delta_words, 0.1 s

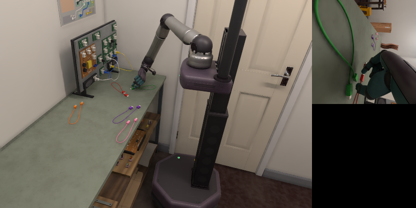R -106 790 1484, -71 65 -28, 35 -3 -94, 14, tips 15 26 124, 15 67 125, 6 43 74, -10 40 66, -21 39 60. Base. Camera 1667, 4 53 85, 100 -7 0

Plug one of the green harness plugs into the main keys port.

R down 17 tipnear 1 ccw 1 tipleft 2 close 6t500504500i500495500m500500500r500500500l501500500 B500500500
